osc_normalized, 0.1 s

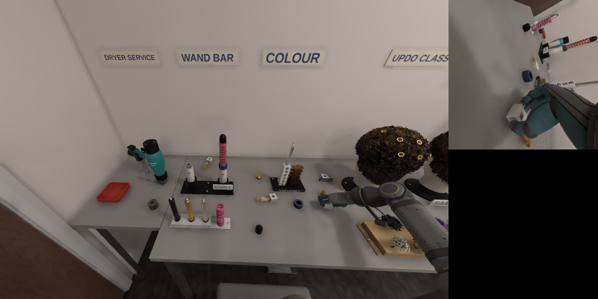R 427 -267 23, 39 -11 -91, 26 96 0, 25, tips 13 21 104, 18 58 105, 4 59 105. Base. Camera 27 160 577, 82 3 -58, 3 -100 0

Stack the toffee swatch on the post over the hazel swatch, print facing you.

[0.036, 0.023, 0.134, -0.001, 0.006, -0.063, 0.73, 0.000, 0.000, 0.000, 0.000, 0.000, 0.000, 0.000, 0.000, 0.000, 0.000, 0.000, 0.000]
